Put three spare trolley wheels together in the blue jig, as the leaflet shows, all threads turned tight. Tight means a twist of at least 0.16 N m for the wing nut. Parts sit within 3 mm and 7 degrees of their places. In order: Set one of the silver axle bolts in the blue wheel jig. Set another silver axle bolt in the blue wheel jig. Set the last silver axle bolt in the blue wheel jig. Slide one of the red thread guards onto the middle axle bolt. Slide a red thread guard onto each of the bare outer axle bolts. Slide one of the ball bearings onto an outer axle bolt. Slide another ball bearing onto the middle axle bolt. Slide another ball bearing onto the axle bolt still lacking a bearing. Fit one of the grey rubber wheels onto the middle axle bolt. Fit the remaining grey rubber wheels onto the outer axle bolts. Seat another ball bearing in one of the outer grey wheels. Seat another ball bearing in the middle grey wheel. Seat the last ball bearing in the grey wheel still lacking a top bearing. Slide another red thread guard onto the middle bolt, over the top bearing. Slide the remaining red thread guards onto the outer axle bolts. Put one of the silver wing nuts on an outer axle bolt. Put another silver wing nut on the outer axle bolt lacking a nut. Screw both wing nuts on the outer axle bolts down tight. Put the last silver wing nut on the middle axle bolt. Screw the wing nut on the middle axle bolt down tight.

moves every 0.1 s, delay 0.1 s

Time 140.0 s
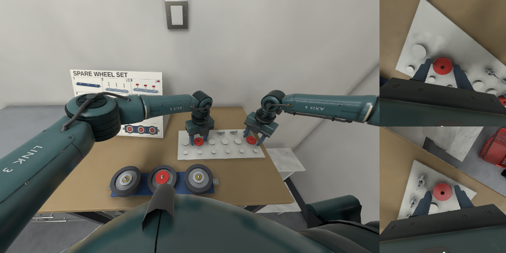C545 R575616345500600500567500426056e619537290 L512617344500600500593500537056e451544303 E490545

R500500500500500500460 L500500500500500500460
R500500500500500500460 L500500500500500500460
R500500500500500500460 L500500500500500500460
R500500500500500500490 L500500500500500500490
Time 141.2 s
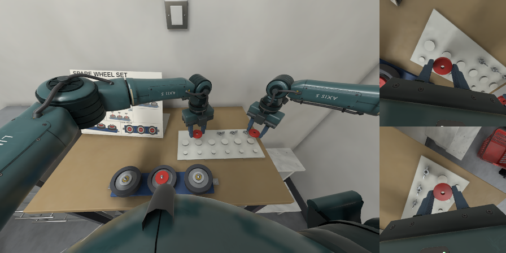C545 R571600343500600501567500426044e621533288 L507600341500600500593500538044e445535303 E490545

R454489468499500500500 L449490469e440484489
R452497466 L447498468e441488484
R452500466 L447501467
R452501466e476491525 L447501467
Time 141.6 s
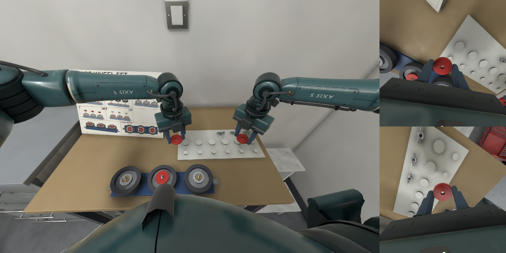C545 R551596329501600500567500426044e617531292 L485596327500600500593499538044e420528299 E490545

R451501466 L446501467500500501500
R452500466 L446502467
R452500466 L446501467e451497460
R456502468 L450503468
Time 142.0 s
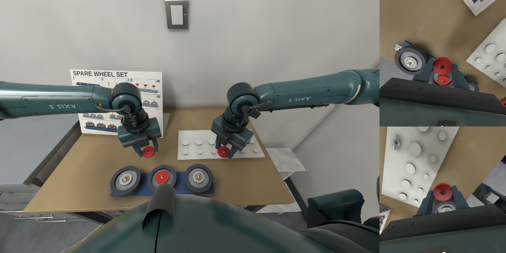C545 R529596314501600501567500426044e605527305 L462596313500600501593500538044e396526286 E490545

R462505472 L456507472
R472509480499501501500 L468511480
R484512489 L481513488
R494510496e491502504 L492511495
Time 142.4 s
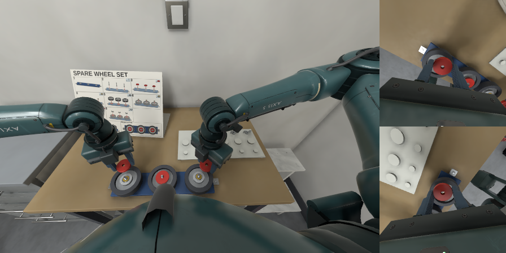C545 R515598304500600500567500426044e588527315 L446599302501600500593500538044e380528270 E490545

R498505499
hold
L500500500
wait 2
R496500496 L502500494
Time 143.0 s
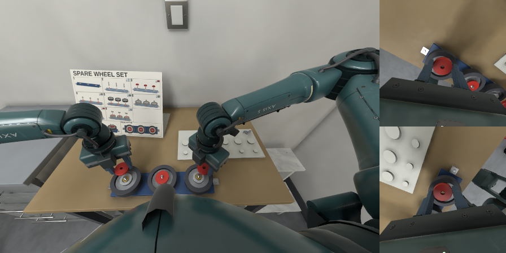C545 R513601303500600500567500425044e585527316 L444601301500600500593500538044e379529268 E490545

R491501492 L505501488
R489503491 L505504487
R491505492 L504506490
R495507496 L503508495
